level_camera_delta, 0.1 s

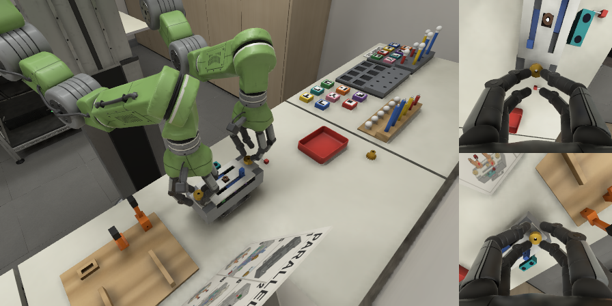R -99 464 353, 0 100 0, -100 0 -2, 13, tips 18 -14 147, 18 15 147, -18 15 147, -18 -14 147. L 34 464 488, 0 100 -1, -79 0 61, 13, tips 19 14 146, 18 -14 147, -18 -14 146, -18 15 147. Base. Camera 582, -4 69 72, 100 6 0

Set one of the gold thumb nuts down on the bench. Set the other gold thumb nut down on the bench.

R500500498500501500501i500500500m500500500r500500500 L501501501500501500499t500499500i500500500m500500500r500500500 B500500500
